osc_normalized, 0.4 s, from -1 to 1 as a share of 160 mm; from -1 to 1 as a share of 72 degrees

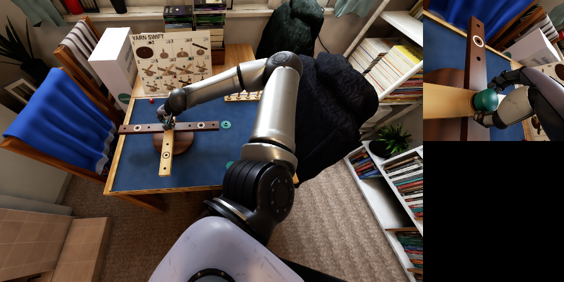R 490 -256 138, 0 0 -100, 100 7 0, 40, tips 12 13 105, 20 66 105, 5 66 105, -8 34 55. Base. Head -52 59. Camera 92 -55 667, 32 -40 -86, -78 -62 0

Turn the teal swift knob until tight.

[-0.002, 0.001, -0.004, 0.001, 0.000, -0.012, 0.24, -0.001, 0.031, 0.000, 0.000, -0.031, 0.000, 0.000, -0.030, 0.000, 0.000, 0.000, 0.000, 0.000, 0.000, 0.000, 0.000, 0.000]
